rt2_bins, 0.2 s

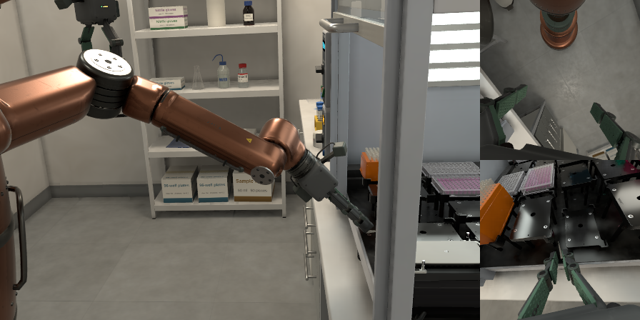R 828 -337 29, 56 -39 -73, -56 -83 0, 13. L 504 153 348, 0 0 -100, 0 100 0, 138. Camera 22 -922 498, 60 74 -31, 76 -64 -5

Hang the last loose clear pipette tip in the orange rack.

0 128 128 128 128 128 128 231 128 128 128 128 128 128 0
